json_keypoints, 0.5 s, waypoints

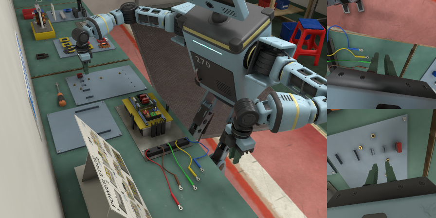R 465 -590 73, -1 1 -100, -25 -97 0, 22. L 403 390 143, 1 0 -100, 32 95 0, 17. Base. Camera 1088 751 911, -54 -59 -61, -76 65 3
{"right": {"points": [466.3, -590.7, 193.4, 470.2, -569.9, 73.5, 460.0, -610.2, 73.4]}, "left": {"points": [402.4, 390.0, 262.9, 409.3, 407.9, 143.0, 397.3, 372.6, 142.9]}, "base": [0.0, 0.0, 0.000]}

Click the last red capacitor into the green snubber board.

{"right": {"points": [478.9, -656.2, 182.5, 482.9, -636.3, 62.4, 473.1, -676.7, 62.6]}, "left": {"points": [402.5, 390.2, 262.6, 409.4, 408.0, 142.7, 397.4, 372.7, 142.6]}}
